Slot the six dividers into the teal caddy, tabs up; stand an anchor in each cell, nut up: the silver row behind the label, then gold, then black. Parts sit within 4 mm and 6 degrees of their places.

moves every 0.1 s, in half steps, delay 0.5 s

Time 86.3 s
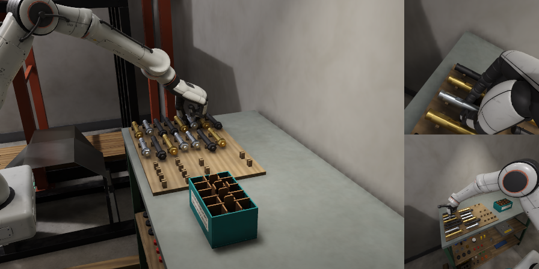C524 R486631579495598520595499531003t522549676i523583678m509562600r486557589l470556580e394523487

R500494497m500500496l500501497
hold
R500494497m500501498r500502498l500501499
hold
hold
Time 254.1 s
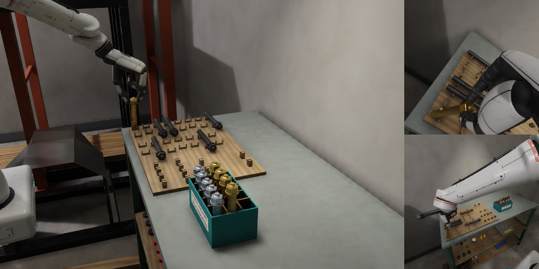C524 R435602569500600504595499531008t521546676i522586678m509564589r486561579l469560572e362504464

R544470428497508500500
R553480419494512499500
R557484415492514499500
R559486414492514499500
R559488414493514498500
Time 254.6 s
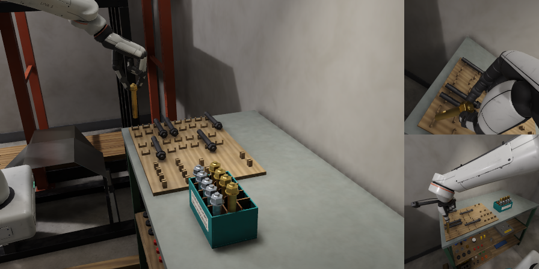C524 R438588563500600504595498530008t521546676i522586678m509564589r486561579l469560572e359502457

R559488414493514498500
R559486411492516499500
R556488413492516499500
R557488415490514498500
R559488414490514498500
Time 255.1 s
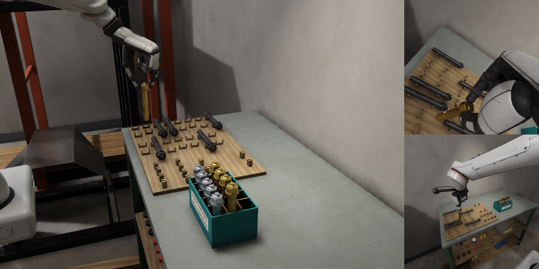C524 R453584540500600499598500519008t521546676i522586678m509564589r486561579l469560572e357502451

R559488414490514498500
R559488414490516498500
R560486412490516498500
R559488414492514499500
R559488414492514496500
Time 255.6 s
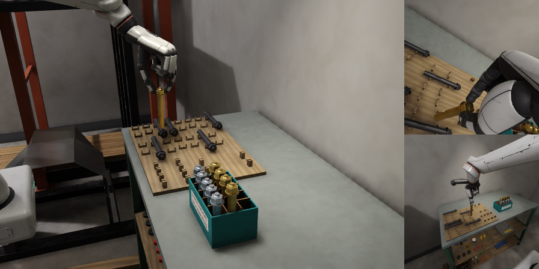C524 R469581516500600492600501506008t521546676i522586678m509564589r486561579l469560572e358502450

R560488412492514496500
R557488412490514498500
R553490410492514499500
R547492408493512498500t500514496
R538494407495508497500
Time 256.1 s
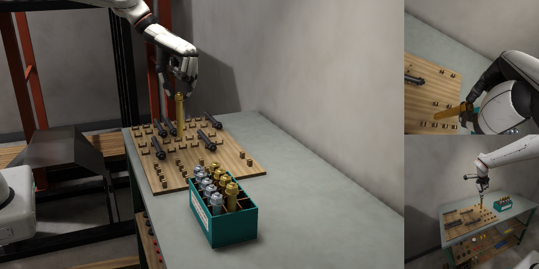C524 R485579493498599486600501492008t521546676i522586678m509564589r486561579l469560572e363502452

R526496412
R517498422
R510498436
R505498455
R502498470
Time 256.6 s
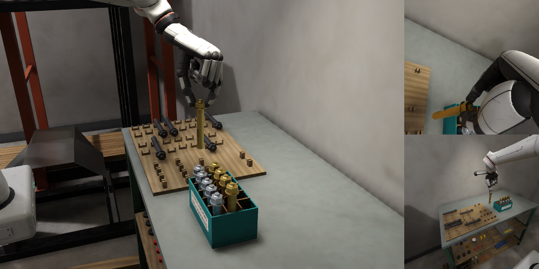C524 R500577468496598481598500480008t521546676i522586678m509564589r486561579l469560572e371504452

R499498486
hold
R497496500499502498500
hold
hold
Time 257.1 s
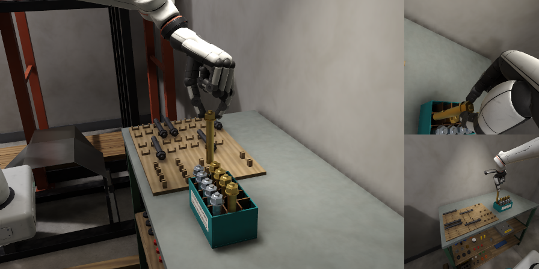C524 R504577450497598480598499479008t521546676i522586678m509564589r486561579l469560572e371504449

hold
hold
R497496503
hold
hold
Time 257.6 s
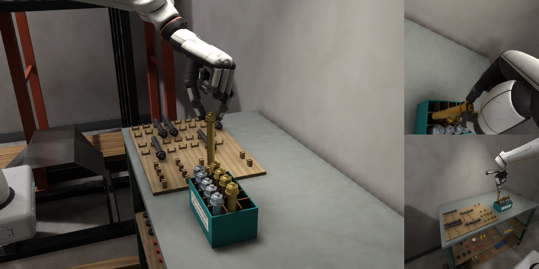C524 R504577449497598480598498478008t521546676i522586678m509564589r486561579l469560572e371503449

hold
hold
hold
hold
hold
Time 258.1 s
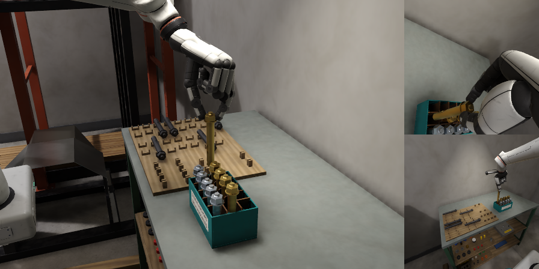C524 R504577450497598479598498479008t521546676i522586678m509564589r486561579l469560572e371503449

hold
hold
R496500495
R495504491497500500500
R495504491496500498500
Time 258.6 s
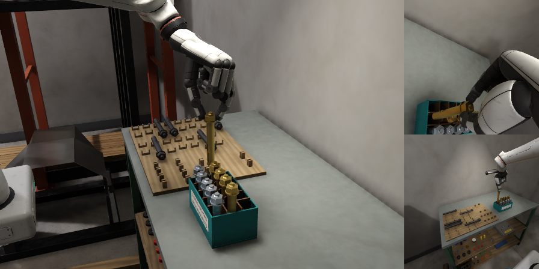C524 R504577450497598479598498479008t521546676i522586678m509564589r486561579l469560572e371503449

R497506493
R496520495
R497538497
R499554498
R499566498
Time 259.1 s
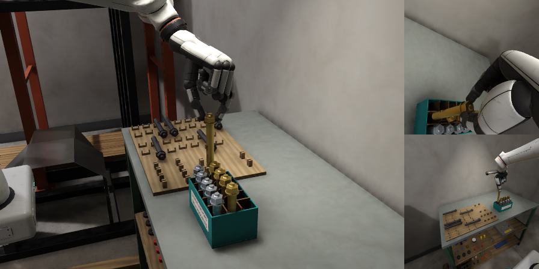C524 R503578448497598478598498478008t521546676i522586678m509564589r486561579l469560572e370503449

R497572500
R497568500
R497548500
R497532500
R497520500
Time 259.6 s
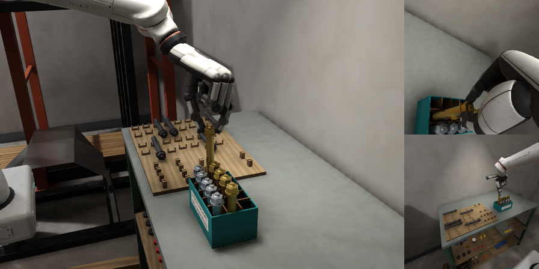C524 R503588448498597478598497479008t521546676i522586678m509564589r486561579l469560572e372504450

R497512500
R499502498
hold
hold
R497502500t501507498i501494498
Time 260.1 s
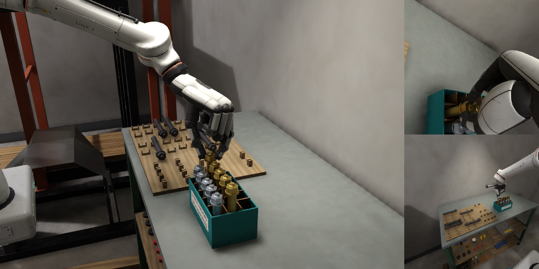C524 R503604448498597478598497479008t521546676i522586678m509564589r486561579l469560572e376505450

Rt501500500i500499500
Rt500499500i500501500
Rt500498500i500501500
R499500498t500498500i500502500
Rt500498500i500503500
Rt500494500i499507500m500498506r500497504l501497503
Rt501494500i499507500m500499506r500498504l500498504
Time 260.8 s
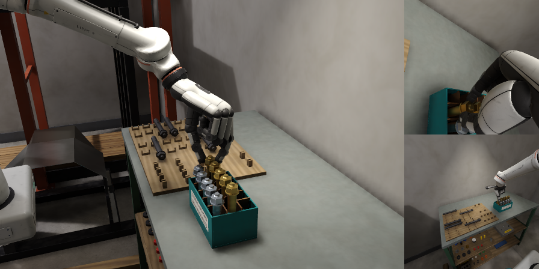C524 R503605448498597477598497479010t521545676i522587678m509564589r486561579l469560572e376505450

Rm500499511r500497509l501497508
Rm500500506r500500506l501499505
Rm500501505r500499504
Rm500500503r500500503l501500502
Rm500500503l500500502
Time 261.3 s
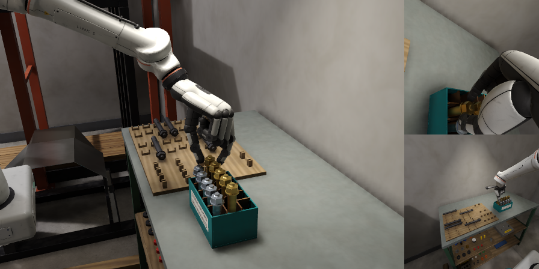C524 R503605447498597478598497479019t520539676i522594678m509562594r486559583l469557575e376505450

Rm499500503r500500503l500500502
Rm499500503r500500503l500500503
R497490500r500499502
R497474500m500500502r500499502
R500454500l501499501
R500440500
R499444498
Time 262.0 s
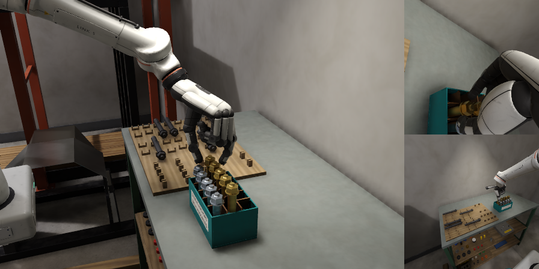C524 R503605447498597478598497479021t521537676i522597678m509562603r486558592l469556583e376505450

R499456498
R499472498500500500500
hold
R497498500
hold
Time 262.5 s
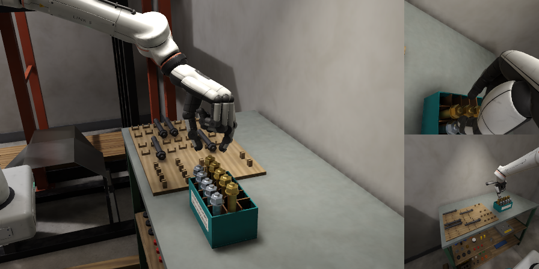C524 R503593448498597478598497479021t521537676i522597678m509562605r486557594l470555585e373504450

hold
R499494498
R499480498e500482500
R499464498e500464500
R500458500e500456500
R497466500e500464500
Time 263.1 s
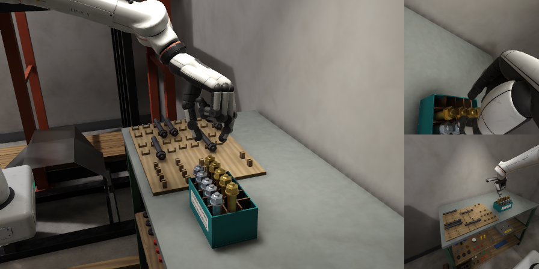C524 R503590448498597478598497479021t521537676i522597678m509562605r486557594l470555585e372504449

R497480500e500480500
hold
hold
hold
hold
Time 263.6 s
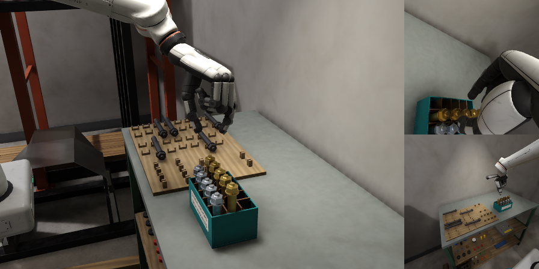C524 R503583448499597478598497479021t521537676i522597678m509562605r486557594l470555585e372496449

R499502514502498499500
R501508533502496499500
R503516557502492499500
R504522574504490499500
R504528594506488498500
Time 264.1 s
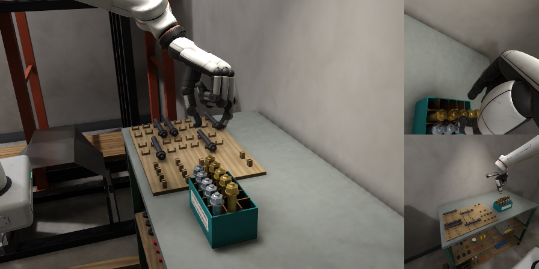C524 R503581448498597478598497479021t521537676i522597678m509562605r486557594l470555585e372495449

R506530606507486497500
R504532610509484498500
R505532611509484498500
R506532609509486498500
R506532609510484497500
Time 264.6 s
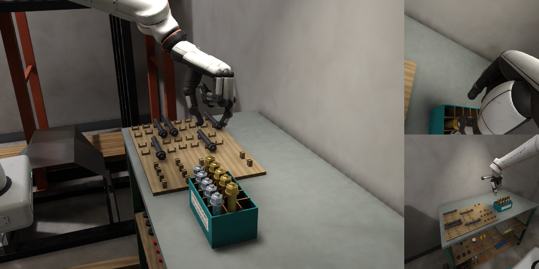C524 R505586465501598480599496486021t521537676i522597678m509562605r486557594l470555585e375496452

R506532609509484495500
R507532610509486495500
R507530607510486497500
R506532609510484497500
R504532607509484498500
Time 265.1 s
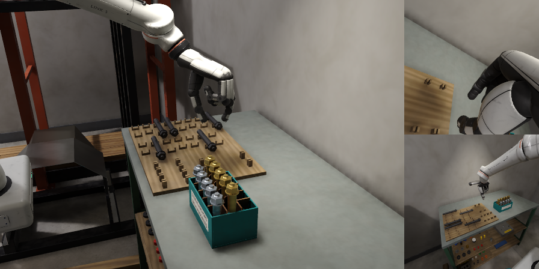C524 R507596495505599486600495500021t521537676i522597678m509562605r486557594l470555585e382499460

R506532609507484497500
R509530606509486495500
R509530606510486497500
R507530607510484497500
R508530602509486495500
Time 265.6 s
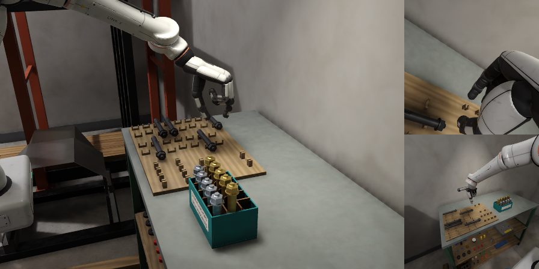C524 R509605527508599493599493514021t521537676i522597678m509562605r486557594l470555585e391505470

R507530579509488495500
R504532559507490497500
R503528529
R500522510
R502512499
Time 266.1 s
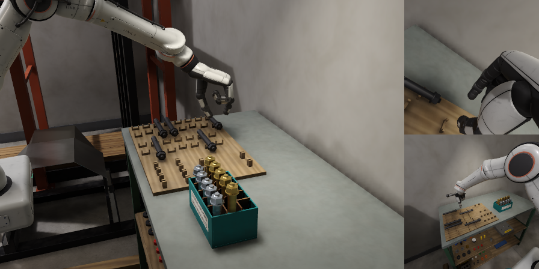C524 R512614557511599500596490527021t521537676i522597678m509562605r486557594l470555585e399516483

hold
R500498497
hold
hold
hold
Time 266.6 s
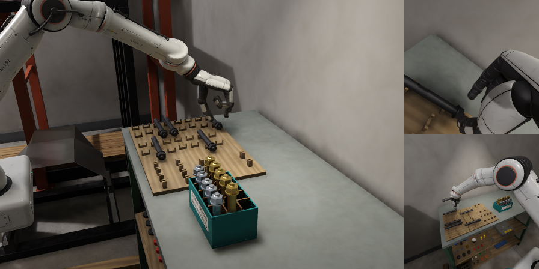C524 R513622566512599503594488531021t521537676i522597678m509562605r486557594l470555585e403521488

R499498496
R501498494
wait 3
R499508498
R497520500
R497528500
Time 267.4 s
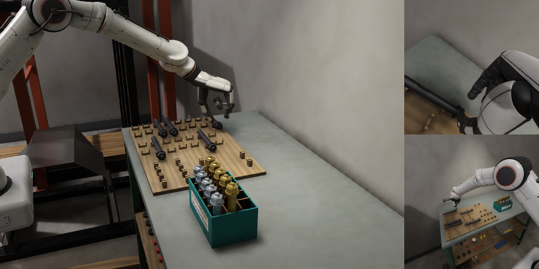C524 R513622565512599504594487531021t521537676i522597678m509562605r486557594l470555585e403521488

R497526500
R497522497
R497518497
hold
R499500498
hold
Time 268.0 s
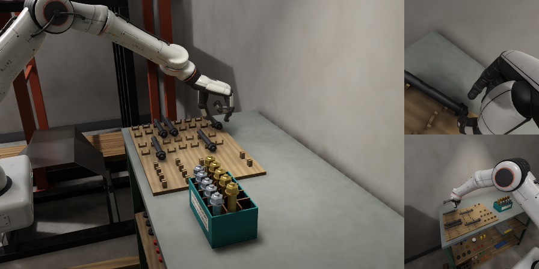C524 R513627566512599504594487531021t521537676i522597678m509562605r486557594l470555585e404523489

Rt500501500i500498500
Rt500504500i500496500
Ri500496500
Ri500495500
Rt500503500i500495500
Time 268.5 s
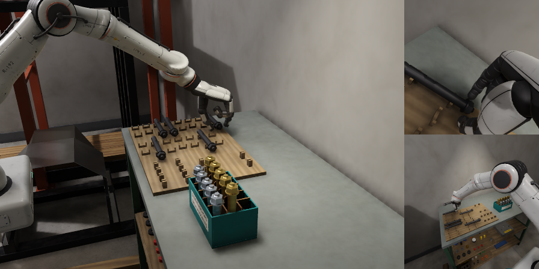C524 R513630566512599504594487531021t521537676i522597678m509562605r486557594l470555585e405524490

Ri500495500
Rt500503500i500495500
Rt500503500i500495500
Ri499500500
Rt500501500i500497499r500500499
Rt500505498i501492497m500500497r500501497l500501497
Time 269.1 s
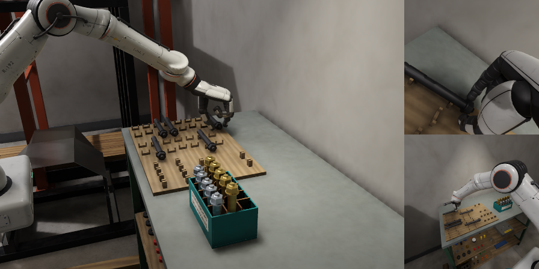C524 R513630566512599504594487531013t521542676i522590678m509562605r486557594l470555585e405524490

Rt501510497i502487496m500499495r500500496l501500496
Rt501512497i502487496r500500496l501501496
Rt501512497m500500495r500500496l501501496
Rm500500495r500500496l501501496
Rr500500496
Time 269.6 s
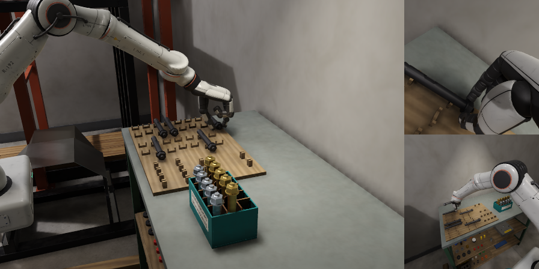C524 R513630566512599504594487531010t522544676i522588678m509562605r486557594l470555585e405524490

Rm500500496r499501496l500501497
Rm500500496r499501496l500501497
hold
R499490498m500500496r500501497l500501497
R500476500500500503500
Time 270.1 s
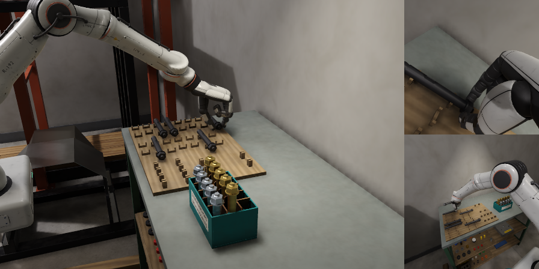C524 R513630566512599504594487531008t522545676i522586678m509562597r486557587l470557578e405524490

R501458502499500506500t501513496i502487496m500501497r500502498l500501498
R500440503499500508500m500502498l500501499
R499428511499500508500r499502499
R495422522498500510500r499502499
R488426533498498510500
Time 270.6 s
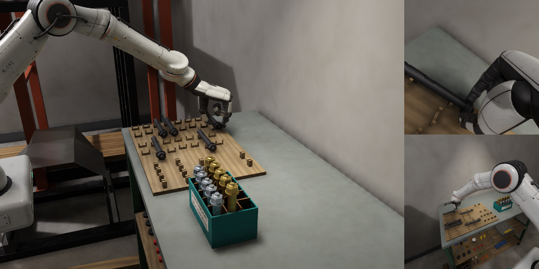C524 R513630566512599504594488530008t522545676i522586678m509562592r486558582l469558574e404523489

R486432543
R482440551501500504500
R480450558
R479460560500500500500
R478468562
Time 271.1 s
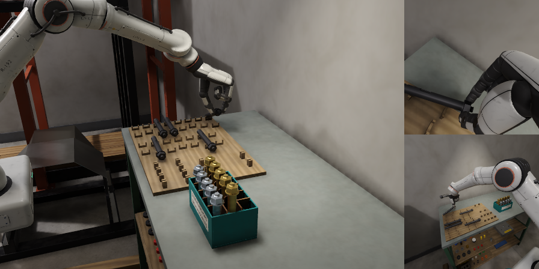C524 R512613570504600502595495531008t522545676i522585677m509564589r485561580l469560572e403523490

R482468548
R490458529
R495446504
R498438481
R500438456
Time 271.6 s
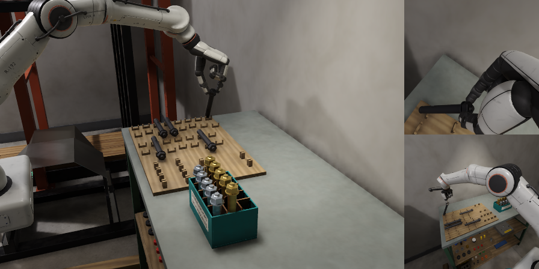C524 R507599586501600502595498531008t522545676i522585677m509564589r485561580l469560572e403529497

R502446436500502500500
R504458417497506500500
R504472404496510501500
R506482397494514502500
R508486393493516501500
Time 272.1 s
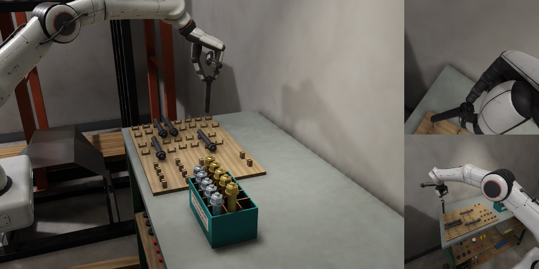C524 R505587589502600502595498531008t522545676i522585677m509564589r485561580l469560572e401526496

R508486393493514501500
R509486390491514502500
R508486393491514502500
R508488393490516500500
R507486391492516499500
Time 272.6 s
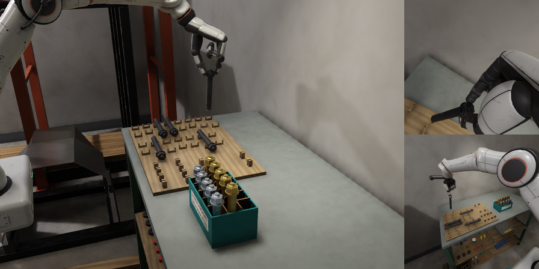C524 R506579565502600500597498522008t522545676i522585677m509564589r485561580l469560572e395513483

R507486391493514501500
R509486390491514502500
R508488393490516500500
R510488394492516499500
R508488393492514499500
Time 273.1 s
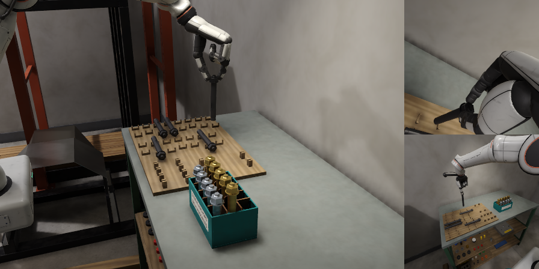C524 R509577535502600493600499509008t522545676i522585677m509564589r485561580l469560572e390505471

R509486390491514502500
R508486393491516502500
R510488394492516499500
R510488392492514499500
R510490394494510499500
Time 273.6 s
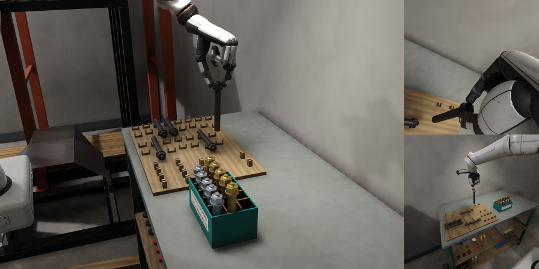C524 R511574505501599487600499495008t522545676i522585677m509564589r485561580l469560572e385501463

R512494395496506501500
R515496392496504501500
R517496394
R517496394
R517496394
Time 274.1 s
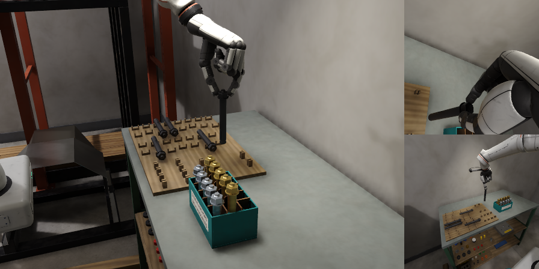C524 R513572476498598482598498481008t522545676i522585677m509564589r485561580l469560572e383499456

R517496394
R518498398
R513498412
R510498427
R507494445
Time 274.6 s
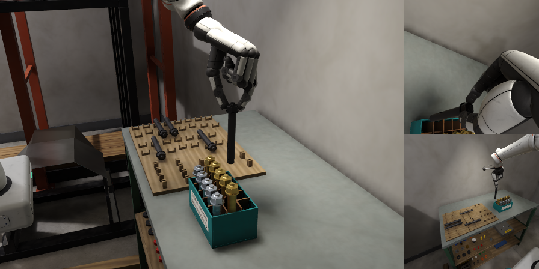C524 R518572446497598480598499479008t522545676i522585677m509564589r485561580l469560572e385499449

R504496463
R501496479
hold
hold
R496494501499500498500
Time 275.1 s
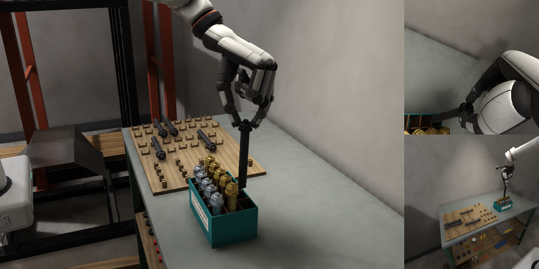C524 R523572422497598480598499480008t522545676i522585677m509564589r485561580l469560572e389501444

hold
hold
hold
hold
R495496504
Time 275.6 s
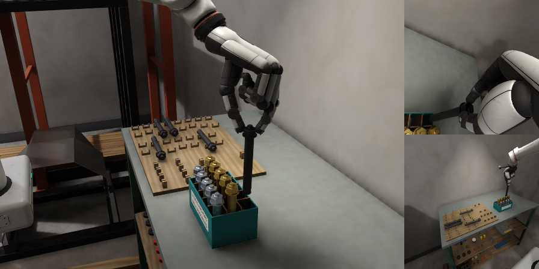C524 R523572418497598480598499479008t522545676i522585677m509564589r485561580l469560572e389501443

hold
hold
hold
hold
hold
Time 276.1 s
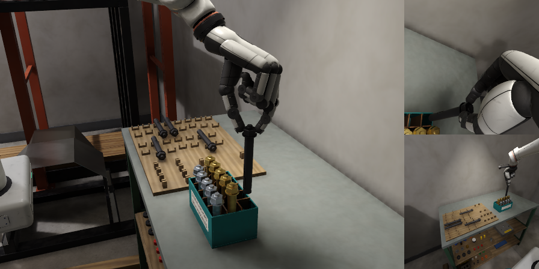C524 R523572418497598479598498479008t522545676i522585677m509564589r485561580l469560572e389501443

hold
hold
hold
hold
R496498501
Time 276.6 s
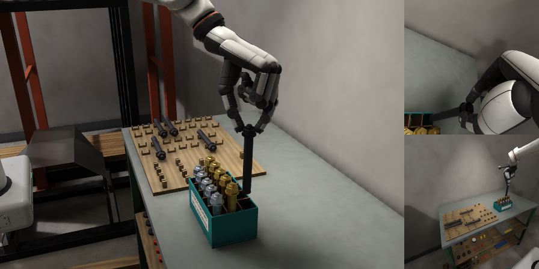C524 R523572418497598479598498479008t522545676i522585677m509564589r485561580l469560572e389501443

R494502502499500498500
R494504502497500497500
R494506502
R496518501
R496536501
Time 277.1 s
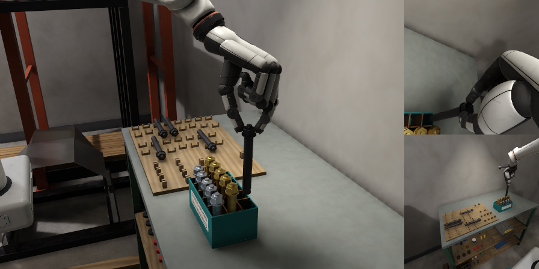C524 R523572418497598479598498479008t522545676i522585677m509564589r485561580l469560572e389501443

R497554500
R497564500
R497570500
R496566501
R496550501
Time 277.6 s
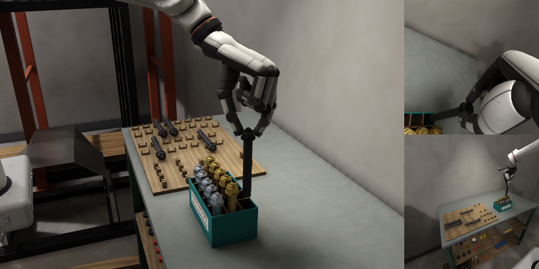C524 R522576418499598478598497479008t522545676i522585677m509564589r485561580l469560572e388500443

R497530500
R497516500
R497512500
R498506501
hold
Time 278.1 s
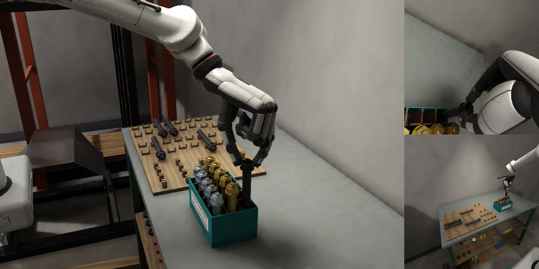C524 R522595418498598478598497479008t522545676i522585677m509564589r485561580l469560572e392502443

hold
hold
R497500500t500507498i501494498
Rt501500500i500499500
Rt500499500i500501500
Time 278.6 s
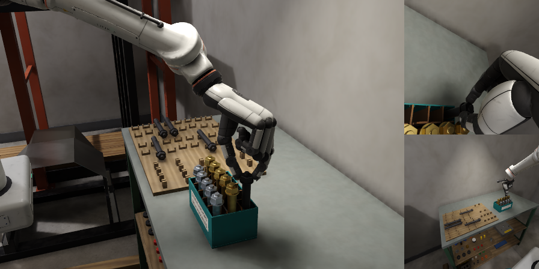C524 R523599418499598478598497479008t522545675i522585677m509564589r485561580l469560572e393503443

Rt500498500i500501500
Rt500498500i500502500
Rt500498500i499503500
Rt500494500i499508500m500497504r500499502l501497503
Rt500494500i499508500m500499505r500497509l500498504
Rt500496501m500499510r500499507l501497508
Rr500499504l501499504
Rm500500504r500500503l501500502
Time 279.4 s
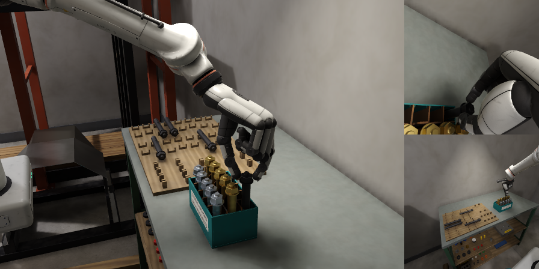C524 R523600418499598478598497479013t521542676i522588678m509564589r485561580l469560572e393503443

Rm499500503r500500503l500500502
Rm499500503r500500503
Rr500500503l500500502
Rm500500503l501500502
R497488500m500500503r500499502l501500502
